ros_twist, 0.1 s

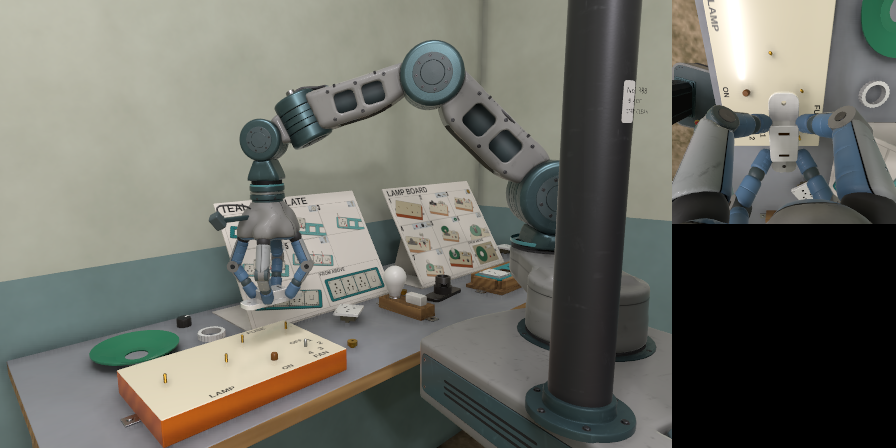R 448 297 135, 0 0 -100, 88 -48 0, 47, tips 0 -33 156, 33 0 156, 0 33 156, -32 0 156. Base. Camera -325 524 374, 90 -41 -15, -42 -91 -2

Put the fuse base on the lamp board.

twist: {linear: {x: 0.062, y: 0.018, z: -0.072}, angular: {x: 0.03, y: -0.02, z: -0.05}}
gripper: {position: 0.032}
thumb: {thumb_x: 0.000, thumb_y: 0.000, thumb_z: 0.000}
index: {index_x: 0.000, index_y: 0.000, index_z: 0.000}
middle: {middle_x: 0.000, middle_y: 0.000, middle_z: 0.000}
ring: {ring_x: 0.000, ring_y: 0.000, ring_z: 0.000}
cmd_vel: {linear: {x: 0.000, y: 0.000}, angular: {z: 0.00}}
